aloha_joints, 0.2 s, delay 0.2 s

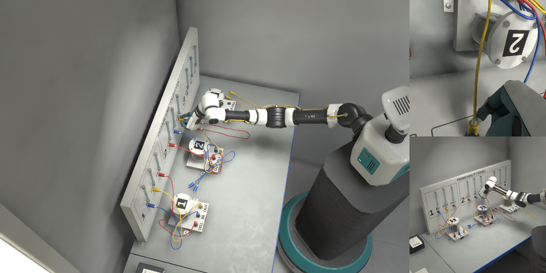R joints 46 44 61 28 -73 -114, 555 -685 188, 39 -79 -46, 34 59 -73, 4, tips 14 34 124, 16 60 127, 7 45 62, -10 43 55, -22 42 50. Torso joints 312. Base. Camera 1001 314 1762, -26 -46 -85, -86 51 -1
[0.795, 0.767, 1.071, 0.496, -1.282, -1.984, 0.04, 0.014, 0.034, 0.124, 0.016, 0.060, 0.127, 0.007, 0.045, 0.062, -0.010, 0.043, 0.055, -0.022, 0.042, 0.050, 0.312, 0.000, 0.000, 0.000]

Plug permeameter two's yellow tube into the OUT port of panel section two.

[0.458, 0.866, 1.387, 0.512, -1.074, -1.754, 0.20, 0.015, 0.024, 0.124, 0.015, 0.070, 0.125, 0.007, 0.044, 0.069, -0.010, 0.041, 0.061, -0.022, 0.040, 0.054, 0.312, 0.000, 0.000, 0.000]
